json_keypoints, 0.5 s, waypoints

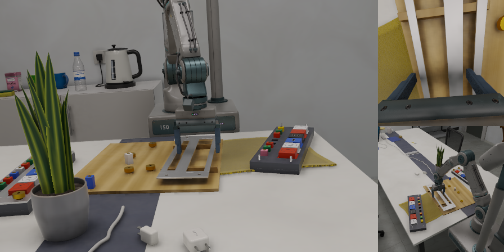R 552 65 41, 0 0 -100, -11 -99 0, 100. Base. Camera 1643 87 355, -97 -4 -22, -3 100 -7
{"arm": {"points": [551.7, 64.9, 160.9, 558.3, 124.6, 40.9, 545.2, 5.2, 40.9]}, "base": [0.0, 0.0, 0.000]}

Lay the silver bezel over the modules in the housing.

{"arm": {"points": [551.5, 64.2, 157.3, 556.1, 104.0, 37.3, 547.3, 24.3, 37.3]}}
